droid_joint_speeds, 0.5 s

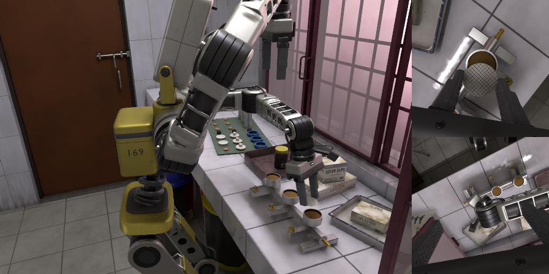R joints 160 30 -111 83 -33 115 -125, 303 -158 1324, 0 0 -100, 0 100 0, 110. L joints 91 -14 -90 70 -95 78 28, 414 -194 954, 13 -20 -97, -83 -55 0, 45. Torso joints 393. Base. Camera 40 -963 1506, 10 91 -40, 99 -12 -4

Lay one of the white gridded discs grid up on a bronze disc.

[0.00, 0.00, 0.00, 0.00, 0.00, 0.00, 0.00, 0.00, -0.03, -0.05, -0.02, -0.08, -0.01, -0.03, -0.03, 0.63, 0.000, 0.000, 0.000, 0.000]
